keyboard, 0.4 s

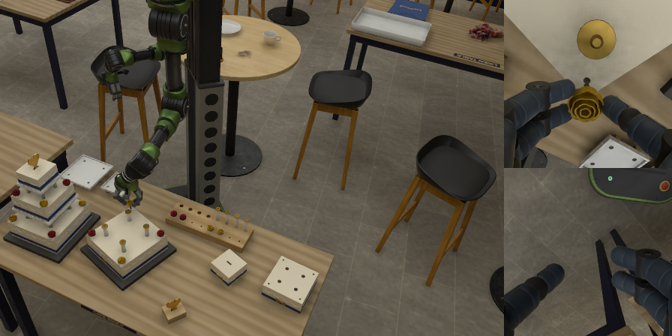R -575 1341 2009, 0 100 0, 55 0 -83, 38, tips 0 -28 146, 12 27 146, -12 27 147. L -387 1423 1368, 0 100 8, -99 0 -10, 21, tips 0 19 145, 12 -19 146, -12 -19 146. Base. Camera 2293, 5 66 75, 100 -7 0

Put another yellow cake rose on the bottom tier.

L> f7 x14
